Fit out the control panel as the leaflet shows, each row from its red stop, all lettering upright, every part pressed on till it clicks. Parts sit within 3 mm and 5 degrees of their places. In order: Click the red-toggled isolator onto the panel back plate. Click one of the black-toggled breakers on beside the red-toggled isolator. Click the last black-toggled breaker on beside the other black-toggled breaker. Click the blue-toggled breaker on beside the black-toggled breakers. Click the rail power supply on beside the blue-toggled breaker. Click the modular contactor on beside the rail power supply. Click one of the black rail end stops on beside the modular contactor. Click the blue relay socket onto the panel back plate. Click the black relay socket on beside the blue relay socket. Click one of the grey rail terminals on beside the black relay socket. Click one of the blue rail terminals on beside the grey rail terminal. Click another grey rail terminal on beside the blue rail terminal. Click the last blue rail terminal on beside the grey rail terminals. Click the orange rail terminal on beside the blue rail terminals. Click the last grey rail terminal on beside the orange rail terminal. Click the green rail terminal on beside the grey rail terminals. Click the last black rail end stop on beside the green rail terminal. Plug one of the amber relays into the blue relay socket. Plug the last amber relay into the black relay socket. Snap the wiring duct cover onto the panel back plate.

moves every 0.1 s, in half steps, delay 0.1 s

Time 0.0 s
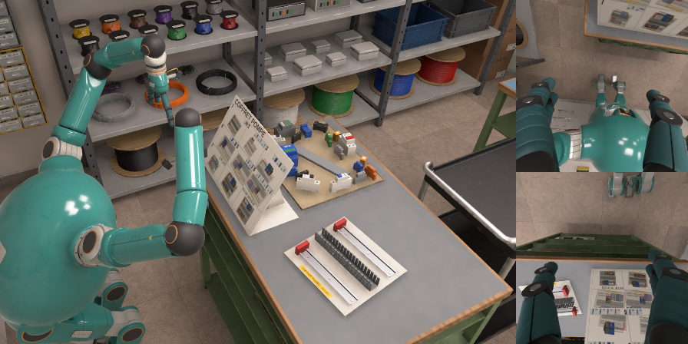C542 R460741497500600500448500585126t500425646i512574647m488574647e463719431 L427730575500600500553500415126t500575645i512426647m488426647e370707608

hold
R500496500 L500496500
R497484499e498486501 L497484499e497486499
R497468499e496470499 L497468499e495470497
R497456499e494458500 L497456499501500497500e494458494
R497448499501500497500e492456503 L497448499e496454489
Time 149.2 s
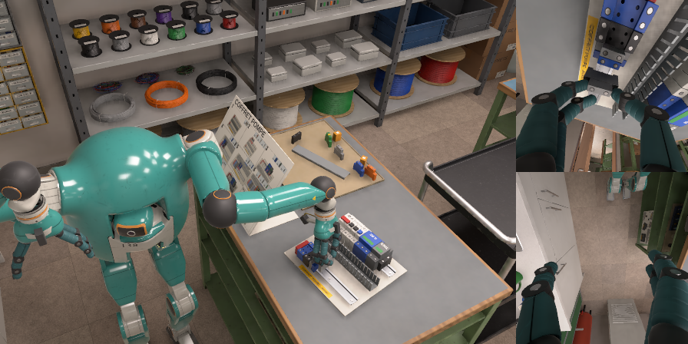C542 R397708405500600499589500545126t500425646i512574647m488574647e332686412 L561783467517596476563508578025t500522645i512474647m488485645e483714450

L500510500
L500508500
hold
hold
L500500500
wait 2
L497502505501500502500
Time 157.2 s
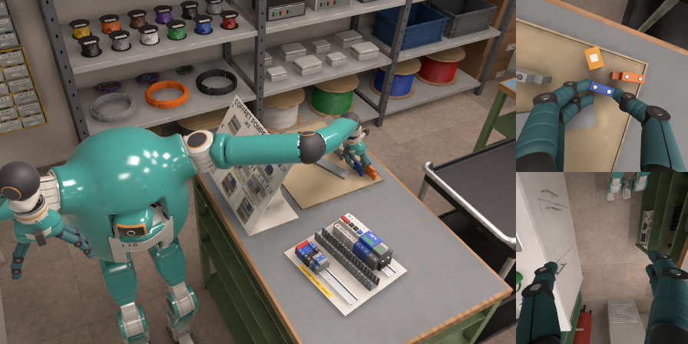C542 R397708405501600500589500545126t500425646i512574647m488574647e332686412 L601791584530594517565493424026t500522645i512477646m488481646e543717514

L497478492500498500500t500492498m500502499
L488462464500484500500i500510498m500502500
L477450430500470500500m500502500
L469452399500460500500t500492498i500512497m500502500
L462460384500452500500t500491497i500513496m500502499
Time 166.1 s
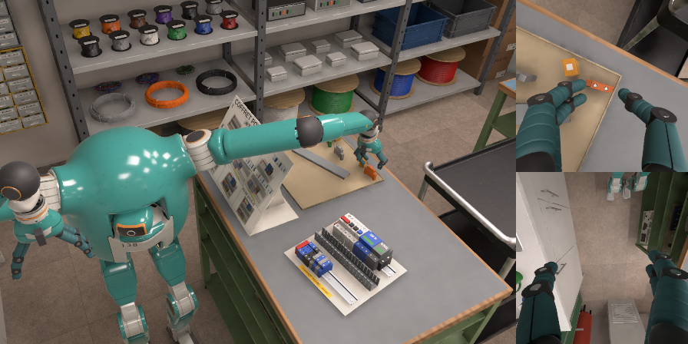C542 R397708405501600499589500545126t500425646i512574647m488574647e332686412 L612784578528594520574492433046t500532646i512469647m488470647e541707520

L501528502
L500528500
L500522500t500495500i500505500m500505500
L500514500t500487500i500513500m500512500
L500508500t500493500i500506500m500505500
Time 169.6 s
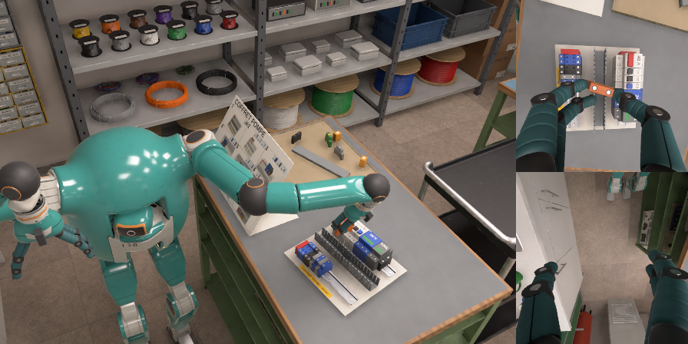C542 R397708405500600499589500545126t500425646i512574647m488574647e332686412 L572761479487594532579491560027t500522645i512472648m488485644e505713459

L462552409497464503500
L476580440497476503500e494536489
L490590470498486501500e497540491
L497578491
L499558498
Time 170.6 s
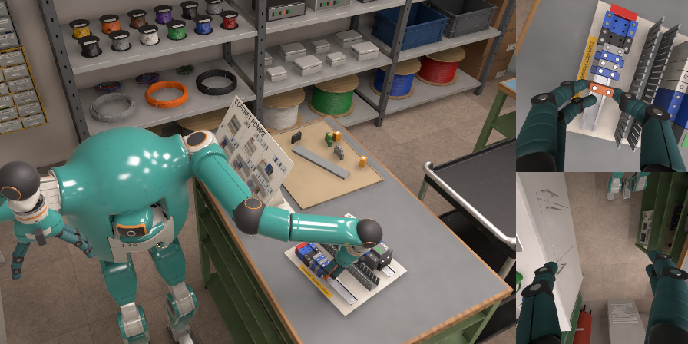C542 R397708405501600499589500545126t500425646i512574647m488574647e332686412 L565786461479594526563492578027t500522645i512472648m488485644e502726455

hold
hold
L497502505
L495506510
L494510513499500503500
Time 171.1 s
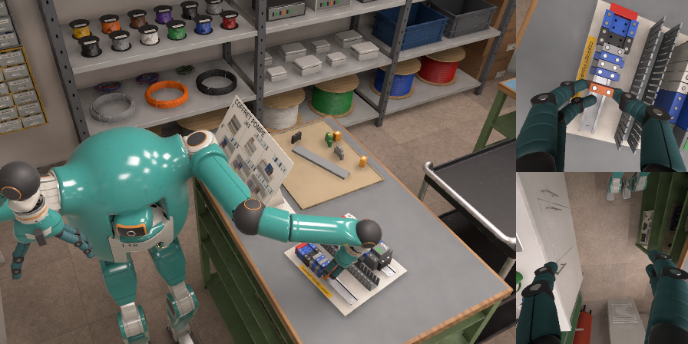C542 R397708405501600499589500545126t500425646i512574647m488574647e332686412 L564786462479594526563492577027t500522645i512472648m488485644e502727455

L494512513
L497512509
L497514505
L499514503
L498514501
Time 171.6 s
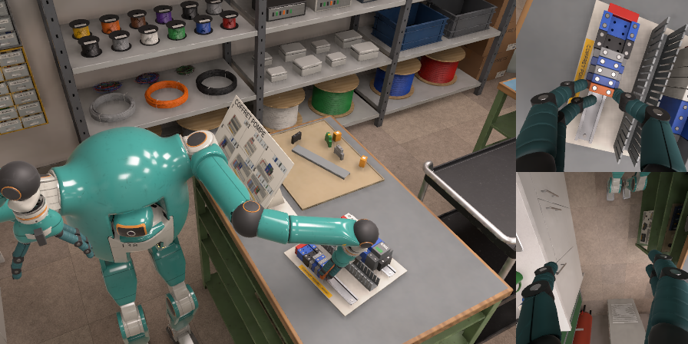C542 R397708405501600499589500545126t500425646i512574647m488574647e332686412 L563790464478594526563493577027t500522645i512472648m488485644e501728454

L500514500
L500516500
L500518500
L500518500
hold
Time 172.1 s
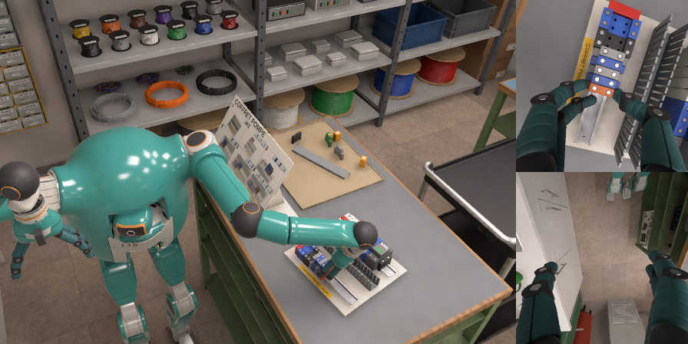C542 R397708405501600500589500545126t500425646i512574647m488574647e332686412 L563791465479594526563493577027t500522645i512471648m488485644e501729454

hold
L500508500
L500502500
L500496500
L499494498
L499492498
hold
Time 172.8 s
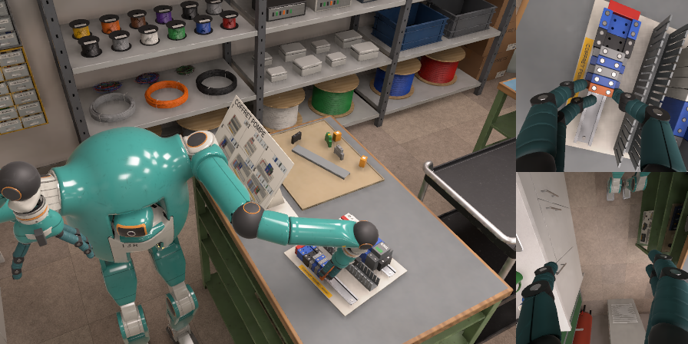C542 R397708405500600500589500545126t500425646i512574647m488574647e332687412 L563791465478594526563493578027t500522645i512471648m488485644e501729454

hold
hold
L500498500t500495498i500508498
Lt500500499i500499500
Lt500502500i500494501m500498500
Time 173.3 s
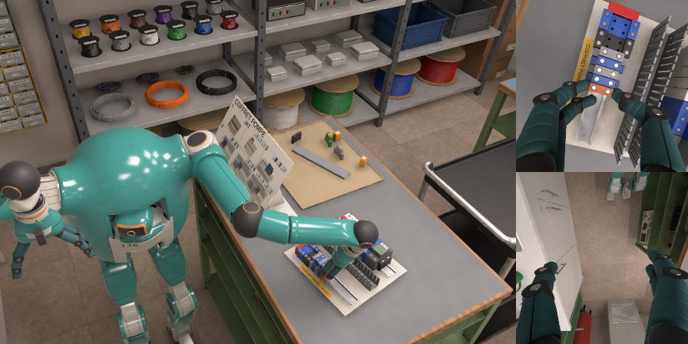C542 R397708405501600499589500545126t500425646i512574647m488574647e332686412 L563790464479594526563493578024t500521645i512476647m488485644e501728454

L499498498t500503500i500493501m500497500
L500490500t500504500i500494500m500495500
L499478504t500501500i500499500m500499500
L502454518499506498500t500506500i500496499m500490501
L507436540497514499500t500506501i500500499m500489502
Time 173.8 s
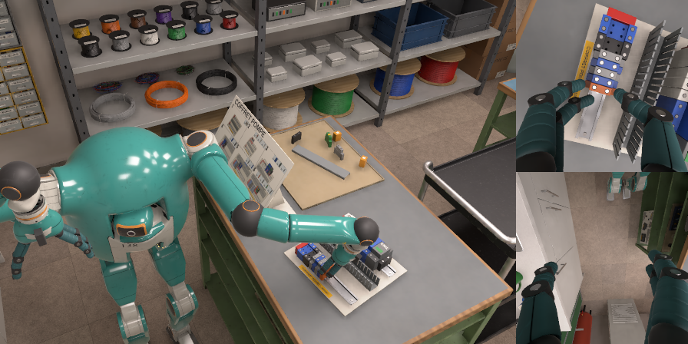C542 R397708405500600500589500545126t500425646i512574647m488574647e332686412 L563787465479594526563493577034t500526645i512468648m488482644e501727454

L512442574495526497500m500489502e495456504
L518462606494536496500e497462505
L520482620494542496500i500501500m500497501e507472508
L520498626495544497500t500501500e519478513
L520502626495546497500m500499500e530474522
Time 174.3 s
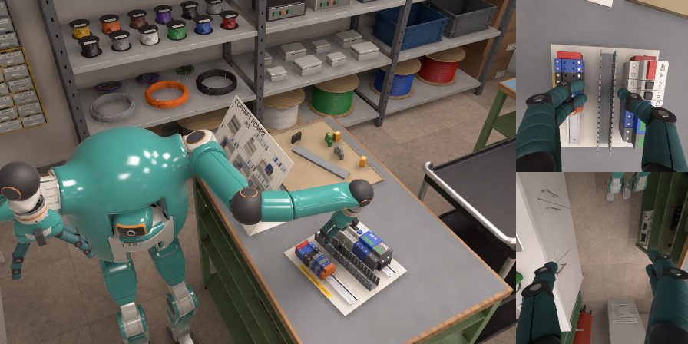C542 R397708405500600500589500545126t500425646i512574647m488574647e332686412 L567776490489596525583495555045t500531646i512468647m488470647e500717456

L520504626493546498500
L522500625492544496500
L522504625493544498500
L522502625494546500500
L522502625494546500500
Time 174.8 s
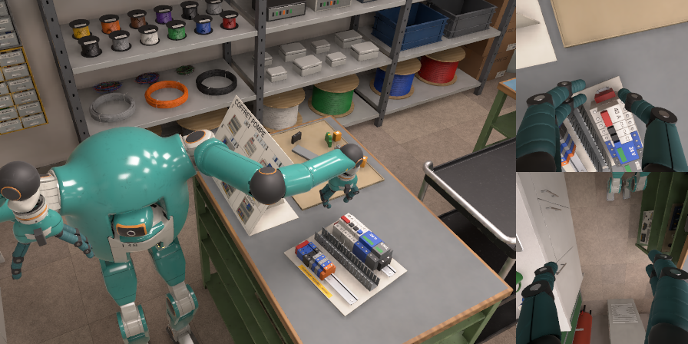C542 R397708405501600500589500545126t500425646i512574647m488574647e332686412 L573776524500598520598497517046t500532646i512469647m488470646e512709465

L520502626492544501500
L520502626492544501500
L522502625492546503500
L522502625494546502500
L522502625494544502500
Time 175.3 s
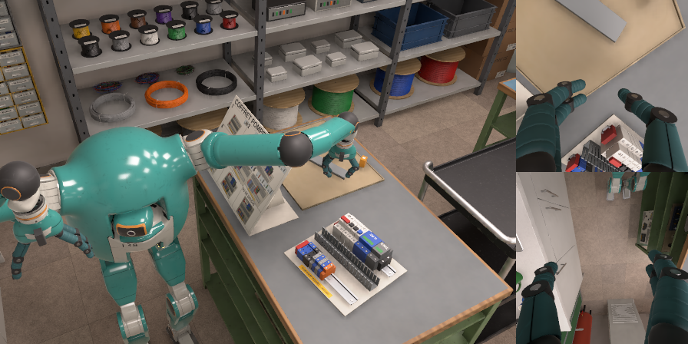C542 R397708405501600500589500545126t500425646i512574647m488574647e332686412 L578777559504599511597499475046t500532646i512469647m488470646e530700492

L522504625493544504500
L522504625493544504500
L522504623495544504500
L521508613495540504500
L519514601495536504500
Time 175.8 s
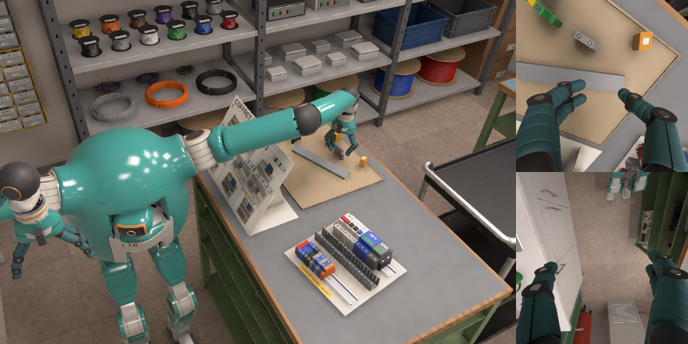C542 R397708405501600500589500545126t500425646i512574647m488574647e332686412 L583778590502600504581501441046t500532646i512469647m488470646e539702528

L515522577499526503500
L511524551501518502500
L506518525500510500500
L503514508
L502512499
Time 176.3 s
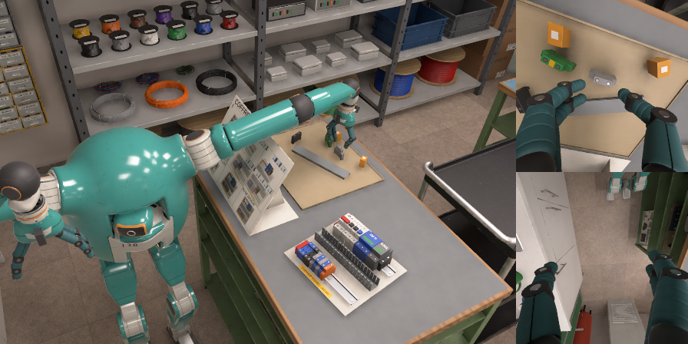C542 R397708405501600500589500545126t500425646i512574647m488574647e332686412 L586783608499600501566502425046t500532646i512469647m488469646e538710553

L500508500
L500504500
L500502500
hold
hold
L500506500
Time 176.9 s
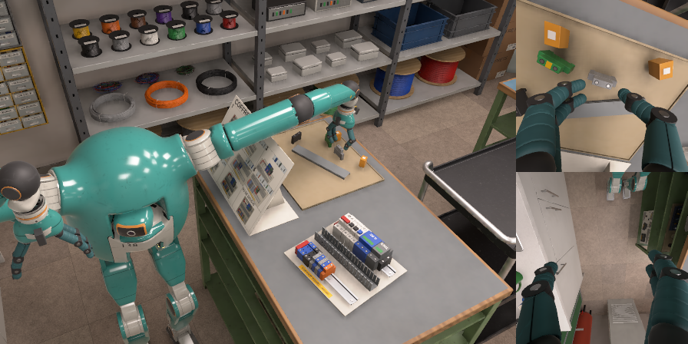C542 R397708405501600499589500545126t500425646i512574647m488574647e332686412 L586785608499600501566502425046t500532646i512469647m488469646e537710553

L500512500
L500518500
L500522500
L500520500
L500516500t500496500i500505500m500504500
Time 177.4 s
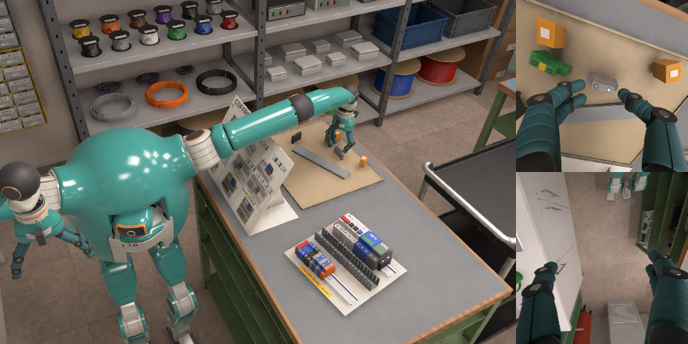C542 R397708405501600499589500545126t500425646i512574647m488574647e332686412 L586788608499600501566501425046t500532646i512469647m488469646e537711554

L502512499t500488500i500513500m500512500
L500506500t500488500
L500502500t500497499i500503499m500502500
Lt500495498i500504498m500503499
Lt500491496i500508497m500504498
Lt500489497m500507498
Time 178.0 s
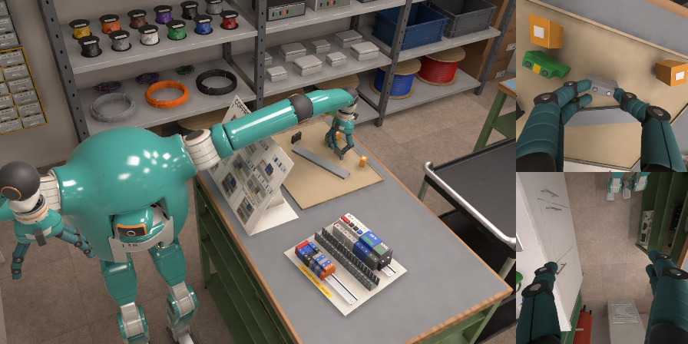C542 R397708405501600499589500545126t500425646i512574647m488574647e332686412 L586791608499600501566502425030t500524646i512476647m488478647e537712555

Li500510497
hold
Li500512497m500503500
hold
L500498500
L499490498
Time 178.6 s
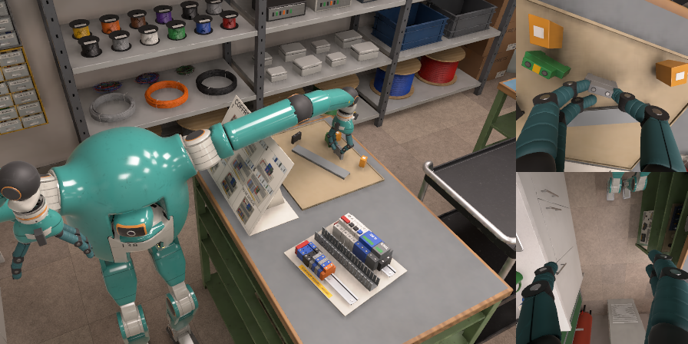C542 R397708405501600499589500545126t500425646i512574647m488574647e332686412 L586791608499600501566501425023t500521645i512476647m488486645e537712555

L499478492500498500500
L494464464500488500500
L490454432500476500500
L486454401501466502500
L483464384501460502500
